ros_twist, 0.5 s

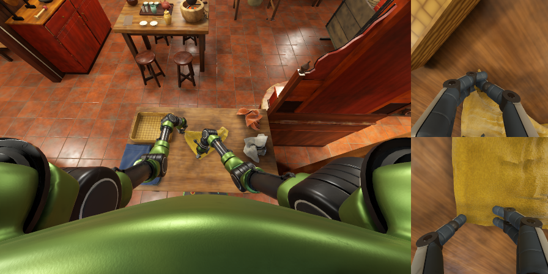R 400 20 826, 2 -1 -100, 74 -67 2, 46, tips 0 -32 146, 12 31 147, -12 31 147. L 579 175 847, 0 -1 -100, 64 -76 0, 0, tips 0 -1 143, 12 5 143, -12 -6 147. Base. Head 0 66. Camera 94 1 1811, 41 0 -91, 0 -100 0

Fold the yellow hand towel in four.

right_twist: {linear: {x: 0.000, y: 0.000, z: -0.019}, angular: {x: 0.00, y: 0.00, z: 0.00}}
right_gripper: {position: 0.047}
right_thumb: {thumb_x: 0.000, thumb_y: 0.000, thumb_z: 0.000}
right_index: {index_x: 0.000, index_y: 0.000, index_z: 0.000}
right_middle: {middle_x: 0.000, middle_y: 0.000, middle_z: 0.000}
left_twist: {linear: {x: 0.000, y: 0.000, z: 0.000}, angular: {x: 0.00, y: 0.00, z: 0.00}}
left_gripper: {position: 0.001}
left_thumb: {thumb_x: 0.000, thumb_y: 0.000, thumb_z: 0.000}
left_index: {index_x: 0.000, index_y: 0.000, index_z: 0.000}
left_middle: {middle_x: 0.000, middle_y: 0.000, middle_z: 0.000}
cmd_vel: {linear: {x: 0.000, y: 0.000}, angular: {z: 0.000}}
head: {pan: 0.00, tilt: 0.00}
